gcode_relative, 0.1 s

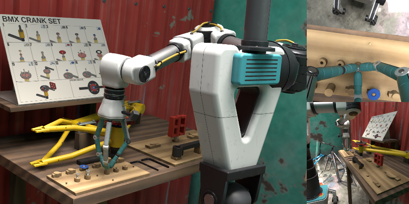R 410 79 38, -1 0 -100, 25 97 0, 5, tips 0 -8 199, 8 5 199, -8 5 199. Base. Camera -675 800 531, 76 -61 -22, -60 -79 11

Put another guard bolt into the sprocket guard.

G91 G1 X0.0 Y-0.1 Z4.9 A0.0 B0.0 C0.0 S0.0
